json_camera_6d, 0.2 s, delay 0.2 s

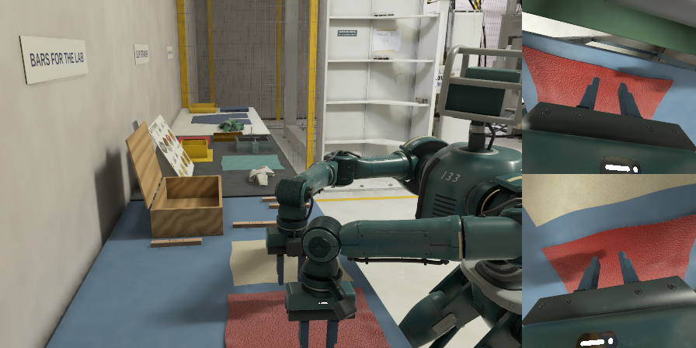R 68 239 993, 0 96 28, 100 -2 8, 34. L 97 304 754, -1 96 28, -100 1 -8, 35. Base. Camera 563, 0 -96 -28
{"right": {"position": [0.068, 0.239, 0.993], "rotation": [-0.082, -0.282, 0.956, 0.997, -0.019, 0.080], "gripper": 0.034}, "left": {"position": [0.097, 0.304, 0.754], "rotation": [0.083, 0.275, -0.958, -0.997, 0.012, -0.083], "gripper": 0.035}, "base": [0.000, 0.000, 0.000]}

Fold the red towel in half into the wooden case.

{"right": {"position": [0.083, 0.271, 1.007], "rotation": [-0.082, -0.283, 0.956, 0.997, -0.020, 0.080], "gripper": 0.034}, "left": {"position": [0.104, 0.335, 0.772], "rotation": [0.076, 0.275, -0.958, -0.997, 0.012, -0.076], "gripper": 0.035}, "base": [0.000, 0.000, 0.000]}
